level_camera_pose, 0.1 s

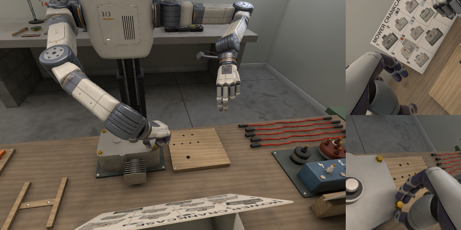R -48 488 425, 2 100 2, 65 -3 76, 17, tips 15 31 124, 24 63 126, 7 63 126, -10 40 66, -22 39 59. L 196 386 540, 15 94 -30, 29 25 92, 50, tips 15 -15 124, 24 -79 126, 6 -79 125, -10 -40 66, -21 -39 60. Base. Camera 604, 2 63 77, 100 -3 0
R488622356502600502565497576017t500500500i500500500m500500500r500500500l500500500 L549597385515594470529525592050t500500500i500500500m500500500r500500500l500500500 B500500500

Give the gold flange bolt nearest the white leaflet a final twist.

R488624356502600503566496575007t500505500i500495500m500495500 Lm500499500r500500499
